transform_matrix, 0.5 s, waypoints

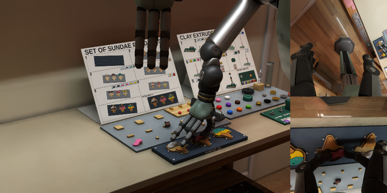R 290 -409 32, 13 2 -99, 73 67 11, 27, tips 0 -24 128, 23 97 134, 0 21 130, -23 97 134. L 449 185 507, 0 0 -100, 0 -100 0, 126, tips 0 76 145, 23 -74 147, 0 -74 147, -23 -74 147. Base. Camera 434 1120 765, 3 -93 -36, -100 -4 4
right matrix: -0.670 0.731 0.129 0.290 0.739 0.674 0.017 -0.409 -0.074 0.107 -0.992 0.032; gripper: 0.027; thumb: 0.000 -0.024 0.128; index: 0.023 0.097 0.134; middle: 0.000 0.021 0.130; ring: -0.023 0.097 0.134
left matrix: 1.000 0.001 -0.002 0.449 0.001 -1.000 0.001 0.185 -0.002 -0.001 -1.000 0.507; gripper: 0.126; thumb: 0.000 0.076 0.145; index: 0.023 -0.074 0.147; middle: 0.000 -0.074 0.147; ring: -0.023 -0.074 0.147
base: 0.000 0.000 0.000

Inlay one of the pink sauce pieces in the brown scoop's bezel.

right matrix: -0.705 0.707 0.054 0.290 0.709 0.703 0.048 -0.410 -0.004 0.072 -0.997 0.025; gripper: 0.024; thumb: 0.000 -0.024 0.129; index: 0.023 0.100 0.131; middle: 0.000 0.020 0.130
left matrix: 1.000 0.002 -0.001 0.449 0.002 -1.000 0.001 0.185 -0.001 -0.001 -1.000 0.507
